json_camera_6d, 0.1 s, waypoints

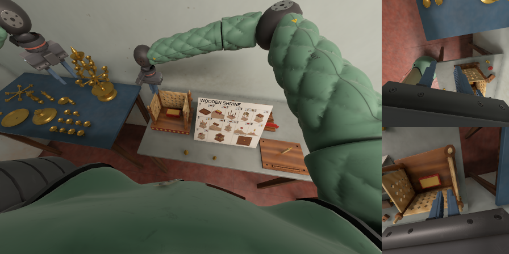R -209 -207 744, -1 52 86, -99 -14 7, 9. L -521 -209 539, 0 51 86, 52 -74 44, 40. Base. Head 9 59. Camera 1590, 1 -51 -86
{"right": {"position": [-0.209, -0.207, 0.744], "rotation": [-0.157, 0.845, -0.511, -0.988, -0.141, 0.071], "gripper": 0.009}, "left": {"position": [-0.521, -0.209, 0.539], "rotation": [-0.855, -0.446, 0.263, 0.518, -0.735, 0.438], "gripper": 0.040}, "base": [0.000, 0.000, 0.000], "head": [0.157, 1.023]}

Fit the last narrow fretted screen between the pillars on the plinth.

{"right": {"position": [-0.135, -0.206, 0.724], "rotation": [-0.157, 0.847, -0.507, -0.987, -0.139, 0.075], "gripper": 0.038}, "left": {"position": [-0.521, -0.209, 0.539], "rotation": [-0.854, -0.450, 0.262, 0.520, -0.728, 0.446], "gripper": 0.040}, "base": [0.000, 0.000, 0.001], "head": [0.158, 1.017]}
